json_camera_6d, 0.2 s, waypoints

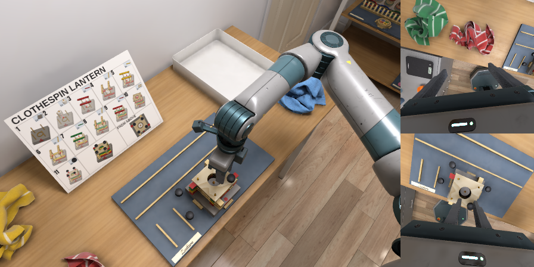R 69 117 826, -2 56 83, 51 -71 49, 36. L -287 367 461, -3 56 83, 37 -77 53, 128. Base. Camera 898, 3 -56 -83
{"right": {"position": [0.069, 0.117, 0.826], "rotation": [-0.861, -0.430, 0.270, 0.508, -0.710, 0.489], "gripper": 0.036}, "left": {"position": [-0.287, 0.367, 0.461], "rotation": [-0.929, -0.319, 0.185, 0.368, -0.767, 0.526], "gripper": 0.128}, "base": [0.000, 0.000, 0.000]}

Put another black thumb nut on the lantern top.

{"right": {"position": [0.045, 0.118, 0.824], "rotation": [-0.998, 0.033, -0.048, -0.054, -0.827, 0.559], "gripper": 0.036}, "left": {"position": [-0.287, 0.367, 0.461], "rotation": [-0.929, -0.319, 0.185, 0.368, -0.767, 0.526], "gripper": 0.128}, "base": [0.000, 0.000, 0.000]}
